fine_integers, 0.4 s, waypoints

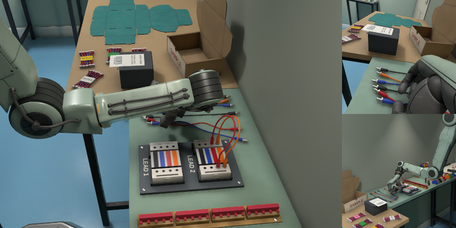R 467 190 27, -40 10 -91, 25 97 0, 6, tips 22 38 129, 24 74 131, 8 52 90, -13 49 80. Base. Camera 416 -525 633, 8 77 -64, 100 -9 1
46672,18965,2680,-3362,-26956,-721,606,2212,3810,12850,2396,7412,13057,767,5240,8974,-1324,4866,7979,0,0,0

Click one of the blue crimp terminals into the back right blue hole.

45786,19199,2170,-3331,-26964,-718,566,2222,3818,12851,2393,7385,13107,740,5266,8997,-1336,4874,8013,-22,0,0
